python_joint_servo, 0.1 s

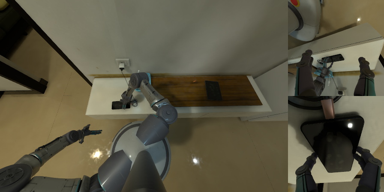R joints 91 17 25 88 -132 -9 -24, 354 -124 14, 23 25 -94, -73 69 1, 69, tips 0 -41 97, 8 41 95, -8 37 96. L joints 123 32 18 116 -38 -12 -141, 310 139 149, 9 -41 -91, 95 30 -4, 83, tips 0 50 96, 8 -50 97, -8 -49 97. Torso joints 24. Camera 22 -43 831, 29 -30 -91, -72 -69 0
right.servo_j([1.581, 0.302, 0.432, 1.534, -2.307, -0.152, -0.411])
right.gripper.move(0.069)
right.move_thumb(0.000, -0.041, 0.097)
right.move_index(0.008, 0.041, 0.095)
right.move_middle(-0.008, 0.037, 0.096)
left.servo_j([2.140, 0.555, 0.317, 2.017, -0.672, -0.204, -2.459])
left.gripper.move(0.083)
left.move_thumb(0.000, 0.050, 0.096)
left.move_index(0.008, -0.050, 0.097)
left.move_middle(-0.008, -0.049, 0.097)
torso.move(0.024)

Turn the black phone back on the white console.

right.servo_j([1.552, 0.322, 0.491, 1.509, -2.256, -0.238, -0.337])
right.gripper.move(0.055)
right.move_thumb(0.000, -0.018, 0.097)
right.move_index(0.008, 0.018, 0.095)
right.move_middle(-0.008, 0.022, 0.097)
left.servo_j([2.140, 0.555, 0.317, 2.017, -0.671, -0.205, -2.459])
left.move_index(0.008, -0.049, 0.097)
left.move_middle(-0.008, -0.050, 0.097)
